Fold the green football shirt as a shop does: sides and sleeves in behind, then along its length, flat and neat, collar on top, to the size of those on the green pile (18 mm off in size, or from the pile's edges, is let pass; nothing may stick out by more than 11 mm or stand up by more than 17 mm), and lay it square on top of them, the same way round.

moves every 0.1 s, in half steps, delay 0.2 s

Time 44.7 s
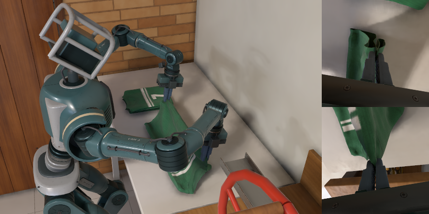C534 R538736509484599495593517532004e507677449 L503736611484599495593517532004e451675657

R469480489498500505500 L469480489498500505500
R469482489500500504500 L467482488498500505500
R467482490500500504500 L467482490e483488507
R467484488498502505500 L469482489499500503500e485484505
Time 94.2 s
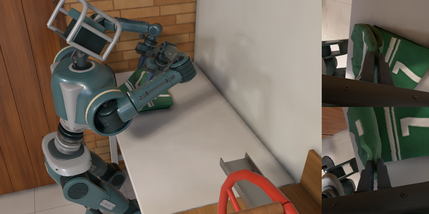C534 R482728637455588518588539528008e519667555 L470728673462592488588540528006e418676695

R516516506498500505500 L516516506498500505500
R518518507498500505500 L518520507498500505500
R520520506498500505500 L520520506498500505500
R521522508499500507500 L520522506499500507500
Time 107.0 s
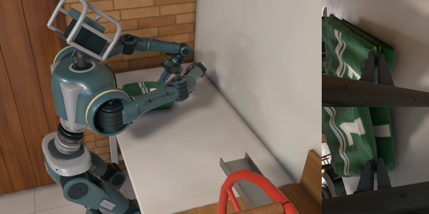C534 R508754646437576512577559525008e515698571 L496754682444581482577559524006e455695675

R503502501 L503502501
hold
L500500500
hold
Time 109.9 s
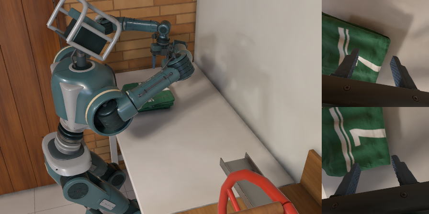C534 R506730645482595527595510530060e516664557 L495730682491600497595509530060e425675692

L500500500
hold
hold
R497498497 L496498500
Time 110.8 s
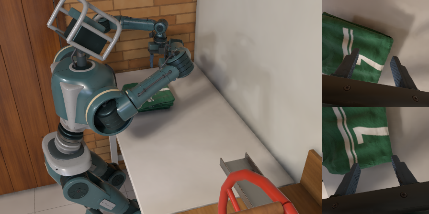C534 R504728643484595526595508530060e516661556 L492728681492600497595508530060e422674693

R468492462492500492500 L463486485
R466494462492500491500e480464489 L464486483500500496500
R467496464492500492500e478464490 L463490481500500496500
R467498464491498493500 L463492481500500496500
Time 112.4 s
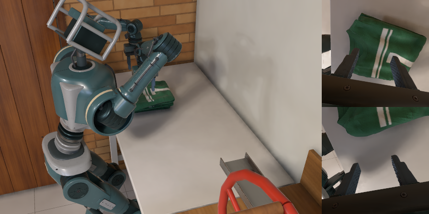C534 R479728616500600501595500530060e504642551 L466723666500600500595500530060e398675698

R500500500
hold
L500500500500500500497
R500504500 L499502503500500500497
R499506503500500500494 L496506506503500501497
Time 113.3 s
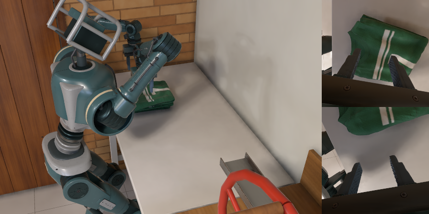C534 R478729615500600500595500530054e504643552 L464724667499600502595500530054e397676698

R495522504 L486518519508500503500
R495522504500500500496e491504515 L486518519510500502495
R495524504 L486520519510500502500e491502500
R496522506500500500495 L487520521510500502495
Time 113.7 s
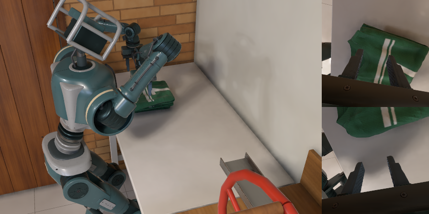C534 R477734616500600500595500530044e504644555 L462728671498600507595500530045e395678698

R496522506 L487518521508500503500
R495522504500500500496 L486518519508500503496
R495522504 L488518518508500503500
R497518503 L489516516508500503500
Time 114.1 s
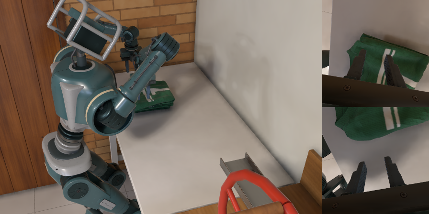C534 R477739617500600500595500530035e502645558 L459732675496599514595500530035e393679698

R499514503 L492512512505500502500
R499508503 L495508509504500500500
R498504501
L498500501
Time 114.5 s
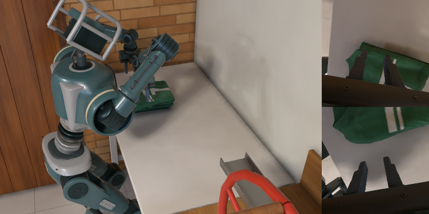C534 R476743618500600500595500530031e502647561 L457735678494598519595500531031e391680698

hold
hold
R500504500 L499506503
R501506502 L498512505
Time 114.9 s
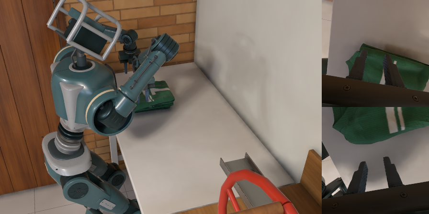C534 R476743618500600500595500530031e502647561 L456736679494598520595500531031e391680698

R499512503 L495520509
R499516503 L492526512
R499522503 L491532515
R500522504 L493536514
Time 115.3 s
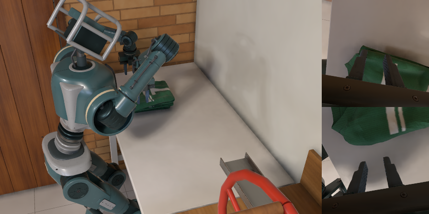C534 R476745618500600500595500530031e502648562 L455739680494598520595500531031e390682698

R498524505 L495538513
R499522503 L496538511
R498524501 L496538506
R498524501 L496538502
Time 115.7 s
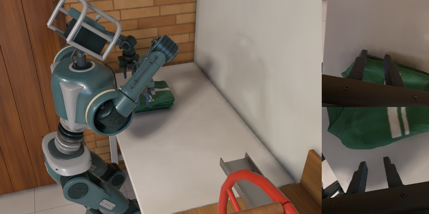C534 R475750619500600500595500530031e502650565 L454746683494598520595500531031e388685699

R500524500 L498540501
R501522502 L498540501
R501520502 L498538501e509502500
R500518500 L500532500
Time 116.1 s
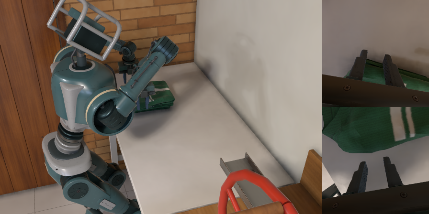C534 R475755619500600500595500530031e502652567 L454755684494598520595500531031e388687699

R500514500 L500524500
R500510500 L500518500
R499504503 L499508498
R499502503 L501502497
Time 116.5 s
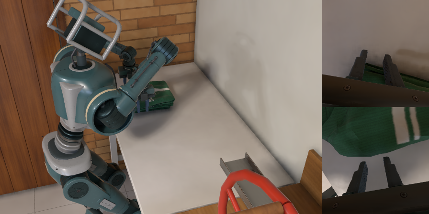C534 R475758619500600500595500530031e502654569 L453761684494598520595500531031e389688699

R498500505 L502500495
R499500507 L502500495
R498500510 L501500493
R496500511 L502500490
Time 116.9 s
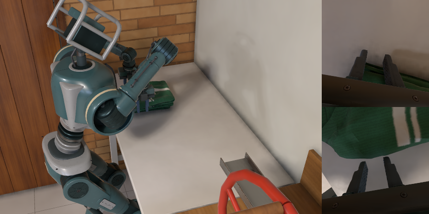C534 R475758620500600500595500530031e501655570 L454761683494598520595500531031e390688699

R496500511 L502500490
R496500511e503512503 L503500492
R498500510e509516500 L503500492500500500497
R498500510500500500497e509516500 L503498492
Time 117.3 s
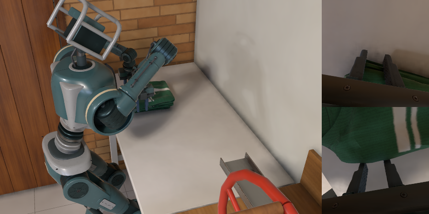C534 R474759623500600500595500530031e501656571 L454761681494598520595500531031e391688699

R498498510e503510503 L503498492
R496500511e500506504 L502500490
R496500511 L503500492
R497500508 L501500493
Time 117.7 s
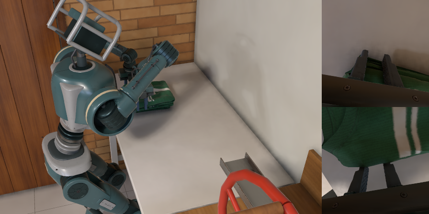C534 R474758624500600500595500530028e502658571 L455761680494598520595500530028e392688699

R498500505 L502500495
hold
R499500503 L501500497
hold
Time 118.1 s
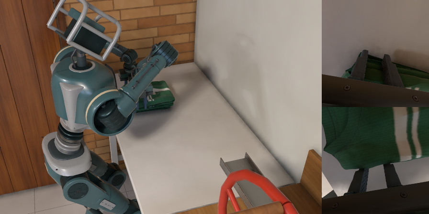C534 R473758626500600500595500530028e502659572 L455761678494598520595500531028e393688700

hold
hold
R502500495 L500500504
R504500489 L498498510
R506496484 L496494517
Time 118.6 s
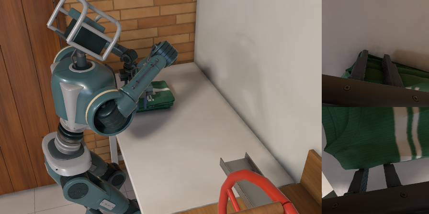C534 R473758626500600500595500530028e502659573 L455761678494598520595500530028e394688700

R506494480 L494490520
R505490481 L495486518
R504484485 L498480512
R503476492 L501472506
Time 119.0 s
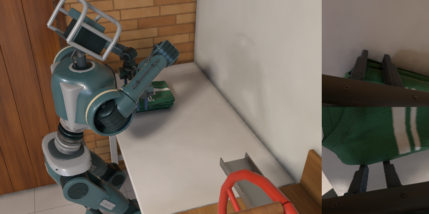C534 R474758622500600500595500530028e503658570 L454760681494598520595500530028e391688699

R503470497 L501466502e495482498
R502466499 L502462499e499484498
R502462499 L504458498e499486498
R503462501502500499500 L504460498
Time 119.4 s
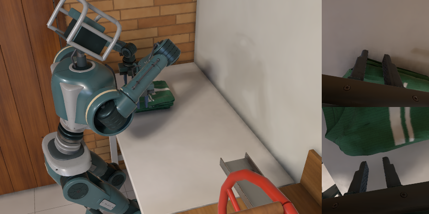C534 R475751621500600500595500530028e504654566 L454753682494598520595500530028e389686699

R503464501503500501500 L504462498
R503462503505500502500 L505462496
R502466504508500503500 L507464495
R503466507512500503500 L508464494
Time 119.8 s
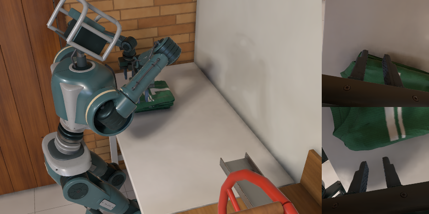C534 R475745621500600502595500530028e504652563 L455745682494598520595500531028e389684699

R504466509512500503500 L510464493
R504466514511500504500 L512466493
R503468516511500504500 L514466492
R505470515511500504500 L514468492
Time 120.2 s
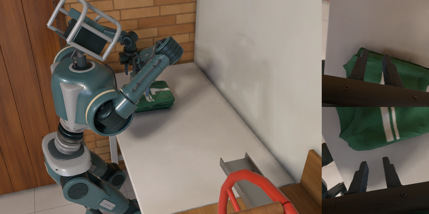C534 R476737623497600510595500530028e506649558 L457738681494598520595500530028e390682698

R504470514510500502500 L516468491
R504474514508500503500 L513474490
R503480512507500501500 L512480493
R502486510505500502500 L508486494
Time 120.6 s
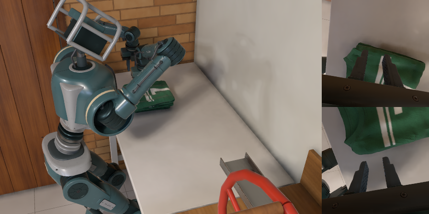C534 R477730626495598517595500530028e507648553 L460731679494598520595500530028e395678698

R501490506 L506490498
R500496504 L502494499
L502498499
hold
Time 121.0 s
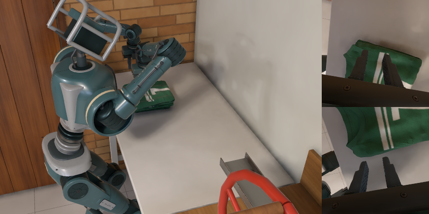C534 R477728627494598519595500530028e508648552 L461728678494598520595500531028e396677698

hold
R500500500502500499500
hold
R501502497500500500503 L498502501500500500503
R500506496497500499500 L497506503
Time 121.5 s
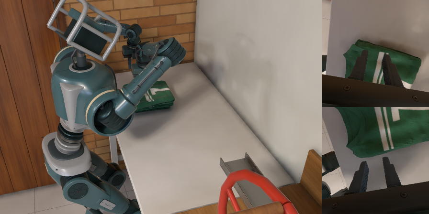C534 R477728628494598520595500530028e508647552 L461728678494598520595500530028e396677698

R499510494496500500500 L494512507e493498499
R500516489495500498500 L492516508
R500522485492500497504 L491520510500500500505
R499528483490500498500 L488528514
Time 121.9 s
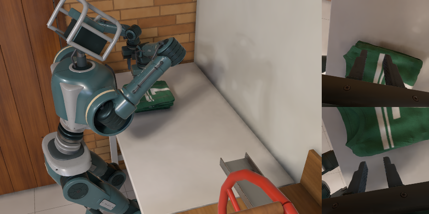C534 R477730627494598518595500530031e508648553 L461730679494598520595500531031e396677698

R497530484488500497504 L488532514500500500503
R499532483488500497500e489502520 L490532513
R498532486488500497503 L490532511500500500503
R499532487489500496500 L491532508
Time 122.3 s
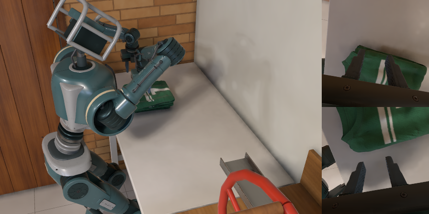C534 R477735623497599511595500530039e507649555 L458736681494598520595500530039e393679698

R500534489489500496500 L492532508
R500534491489500496500 L493532505
R500532496492500497500 L494534502
R501532497 L496534502
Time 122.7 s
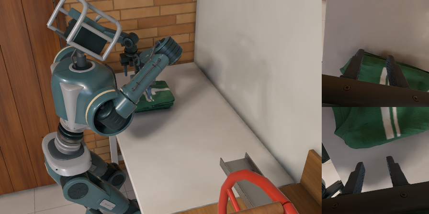C534 R477743621500600502595500530042e505651561 L457743683494598520595500531042e390683699

R501534497498500501503 L496534502500500500503
R501536497 L496534502
R500532500 L496532502
R500528500 L498528501
